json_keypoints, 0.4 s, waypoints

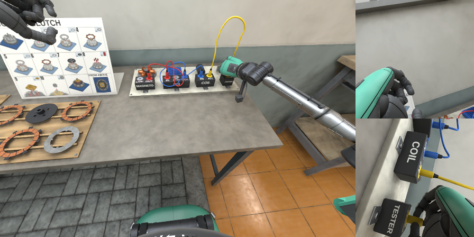R 701 -325 66, 73 -46 -50, 56 83 5, 1, tips 16 35 106, 18 56 108, 7 46 63, -10 43 56, -22 41 51. L 526 229 310, 55 -51 -66, -78 -2 -63, 14, tips 17 -26 106, 17 -67 108, 7 -43 74, -10 -40 66, -21 -39 59. Base. Head -6 42. Camera 148 -9 405, 63 -8 -77, -10 -99 2
{"right": {"points": [613.4, -269.8, 126.2, 695.2, -333.9, 65.4, 706.9, -316.5, 66.4], "thumb": [15.5, 34.9, 106.1], "index": [18.5, 56.4, 108.2], "middle": [6.7, 45.5, 62.9], "ring": [-10.2, 43.3, 55.6], "little": [-22.0, 41.5, 50.7]}, "left": {"points": [460.4, 290.1, 389.6, 512.6, 228.3, 299.3, 539.3, 228.8, 320.9], "thumb": [17.3, -26.2, 106.1], "index": [17.3, -67.5, 107.9], "middle": [6.6, -43.4, 73.9], "ring": [-9.8, -39.8, 66.0], "little": [-21.4, -38.8, 59.5]}, "base": [0.0, 0.0, 0.000], "head": [-0.103, 0.733]}

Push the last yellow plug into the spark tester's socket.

{"right": {"points": [613.2, -269.6, 129.2, 695.3, -333.7, 68.7, 706.8, -316.6, 69.7], "thumb": [20.8, 58.9, 90.7], "index": [24.0, 33.8, 91.4], "middle": [6.7, 44.6, 62.8], "ring": [-10.3, 43.6, 55.2], "little": [-21.8, 42.0, 50.8]}, "left": {"points": [460.2, 290.4, 389.6, 512.1, 228.5, 299.1, 539.4, 229.1, 321.1], "thumb": [16.8, -26.0, 106.2], "index": [17.7, -68.0, 107.8], "middle": [6.6, -43.6, 72.5], "ring": [-9.8, -39.7, 65.9], "little": [-21.2, -38.8, 59.5]}, "base": [-0.2, 0.1, 0.000], "head": [-0.096, 0.729]}
